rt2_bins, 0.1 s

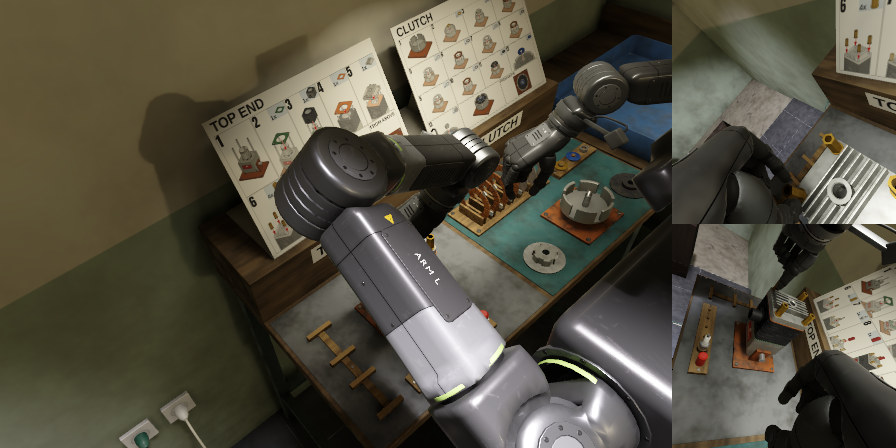R 341 -233 1091, 0 0 -100, 49 87 0, 13, tips 15 27 124, 15 67 125, 6 43 74, -10 40 66, -22 40 59. L 387 40 1085, 0 0 -100, -33 -94 0, 9, tips 15 -29 124, 15 -64 125, 6 -43 74, -10 -40 66, -22 -39 60. Base. Camera -42 435 1787, 58 -37 -72, -62 -78 -10

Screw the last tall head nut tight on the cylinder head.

0 128 128 128 128 128 128 220 128 128 128 128 128 128 128 128 128 128 128 128 128 128 128 128 128 128 128 128 128 230 128 128 128 128 128 128 128 128 128 128 128 128 128 128 128 128 128 128
